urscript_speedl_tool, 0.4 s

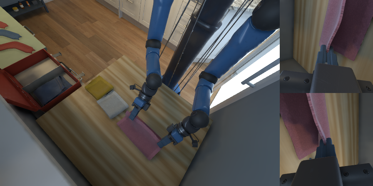R 38 645 192, -39 71 -58, -47 -70 -54, 3. L 183 648 61, -60 70 -39, 47 70 54, 4. Base. Camera 1483, 11 88 46, 99 -12 0

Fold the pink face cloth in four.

speedl(in_tool([0.002, -0.109, 0.029, 0.16, 0.01, 0.03]), a=5) # right
rq_move(255) # right
speedl(in_tool([-0.011, 0.105, 0.028, -0.15, 0.00, -0.03]), a=5) # left
rq_move(255) # left
set_base([0.000, 0.000, 0.000])
